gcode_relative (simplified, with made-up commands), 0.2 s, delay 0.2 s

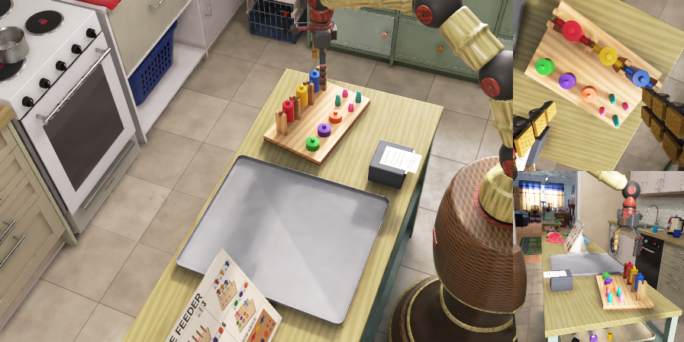R 535 -500 229, 0 0 -100, 7 -100 0, 120. Base. Camera 557 1012 1580, 9 -63 -77, -100 -6 -7

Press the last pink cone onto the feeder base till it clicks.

M2
